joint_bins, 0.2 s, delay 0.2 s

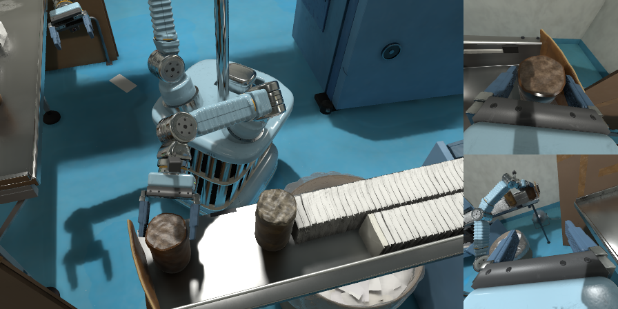R joints 22 -24 -13 111 60 84 92, 351 -298 964, 61 78 -16, 76 -63 -16, 94. L joints 15 33 49 56 89 -63 52, 735 336 958, 80 41 -44, 45 -89 1, 94. Torso joints 253. Camera 1007 651 1728, -53 -31 -79, -51 86 0

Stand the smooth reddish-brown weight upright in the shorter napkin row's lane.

128 128 128 128 128 128 128 255 127 128 128 127 128 128 128 255 128
